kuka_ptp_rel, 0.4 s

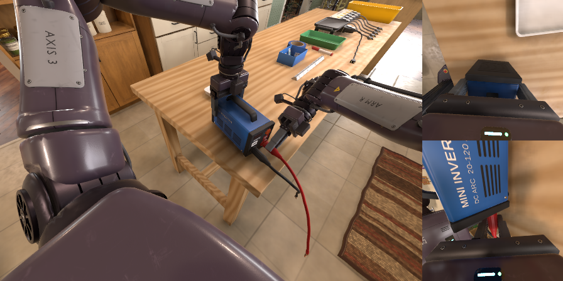R joints 108 -16 -142 46 -25 105 119, 459 89 36, -78 15 -60, 58 -20 -79, 21. L joints -35 142 36 100 -70 37 30, 496 283 72, 0 0 -100, 95 -32 0, 90. Torso joints 519. Camera 116 50 425, 50 40 -77, 62 -78 0

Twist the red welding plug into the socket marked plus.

R: PTP_REL {A1 0.20, A2 0.08, A3 0.02, A4 0.29, A5 -0.07, A6 -0.25, A7 -0.11}
R: GRIP(35.5)
L: PTP_REL {A1 0.00, A2 0.07, A3 0.04, A4 0.01, A5 0.01, A6 0.02, A7 0.07}
L: GRIP(59.8)
